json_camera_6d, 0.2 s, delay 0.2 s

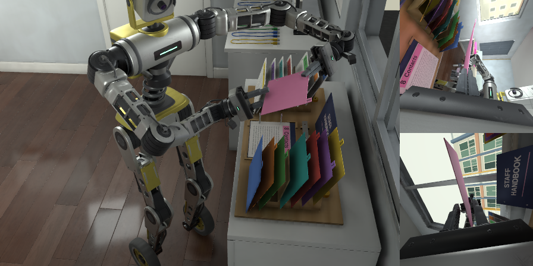R 229 -127 1443, 89 -28 -37, 44 76 48, 30. L 354 -193 1430, -73 61 -31, -44 -76 -47, 1. Base. Camera 1894, -5 -78 -62
{"right": {"position": [0.229, -0.127, 1.443], "rotation": [-0.152, 0.585, -0.797, 0.440, 0.762, 0.475], "gripper": 0.030}, "left": {"position": [0.354, -0.193, 1.430], "rotation": [0.520, 0.208, -0.828, -0.443, -0.763, -0.470], "gripper": 0.001}, "base": [0.000, 0.000, 0.000]}

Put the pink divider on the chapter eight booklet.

{"right": {"position": [0.230, -0.128, 1.443], "rotation": [-0.150, 0.585, -0.797, 0.438, 0.762, 0.476], "gripper": 0.000}, "left": {"position": [0.354, -0.193, 1.430], "rotation": [0.521, 0.207, -0.828, -0.443, -0.764, -0.470], "gripper": 0.000}, "base": [0.000, 0.000, 0.000]}
